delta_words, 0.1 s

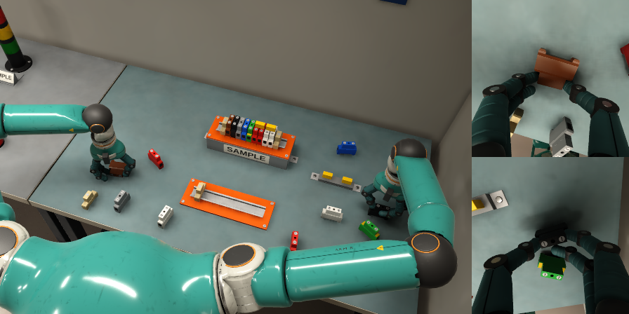R 398 1004 606, 1 100 0, 86 0 -51, 21, tips 0 -21 144, 12 27 146, -12 8 141. L -326 1033 733, -1 100 2, 100 1 9, 38, tips 0 27 146, 12 -25 147, -12 -30 147. Base. Camera 1051, 1 79 61, 100 -2 0

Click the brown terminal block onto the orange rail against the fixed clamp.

R right 1 down 2 near 1 tipaway 0 close 16t500518493i500477493m500498500 L right 1 down 3 tipaway 0 close 33t500478491i500517494m500522494 B500500500
